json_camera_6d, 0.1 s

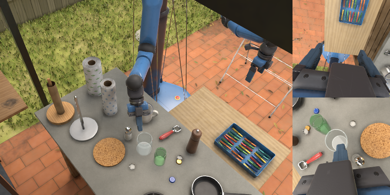R -30 145 1229, 10 95 28, -97 15 -17, 0. L 548 -115 1303, -4 64 77, -77 47 -43, 94. Base. Camera 1182, 4 -64 -77
{"right": {"position": [-0.030, 0.145, 1.229], "rotation": [0.204, 0.256, -0.945, -0.974, 0.153, -0.169], "gripper": 0.000}, "left": {"position": [0.548, -0.115, 1.303], "rotation": [0.640, 0.606, -0.472, -0.767, 0.473, -0.433], "gripper": 0.094}, "base": [0.000, 0.000, 0.000]}

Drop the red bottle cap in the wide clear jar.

{"right": {"position": [-0.045, 0.140, 1.232], "rotation": [0.193, 0.258, -0.947, -0.977, 0.141, -0.161], "gripper": 0.001}, "left": {"position": [0.548, -0.115, 1.303], "rotation": [0.640, 0.605, -0.473, -0.767, 0.473, -0.433], "gripper": 0.094}, "base": [0.003, -0.001, 0.015]}
